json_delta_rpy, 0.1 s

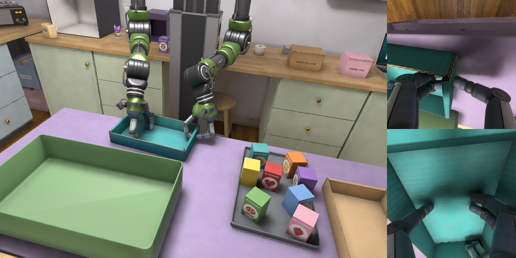R 488 -47 17, -1 20 -98, -100 8 2, 65, tips 0 -42 141, 12 41 141, -12 40 142. L 460 143 13, 30 -22 -93, 14 97 -18, 2, tips 0 9 126, 12 -10 130, -12 -10 131. Base. Camera 1205 279 577, -81 -15 -57, -23 97 6

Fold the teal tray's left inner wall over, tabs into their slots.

{"right": {"position": {"x": 1.2, "y": 2.9, "z": 11.8}, "rotation": {"roll": 0.6, "pitch": 0.4, "yaw": -1.5}, "grip": 0.49}, "left": {"position": {"x": 0.3, "y": 0.4, "z": -1.3}, "rotation": {"roll": 2.1, "pitch": -0.1, "yaw": 1.0}, "grip": 0.00, "thumb": {"thumb_x": 0.0, "thumb_y": 3.0, "thumb_z": 3.0}, "index": {"index_x": 0.0, "index_y": -3.0, "index_z": 2.0}, "middle": {"middle_x": 0.0, "middle_y": -3.0, "middle_z": 2.0}}}
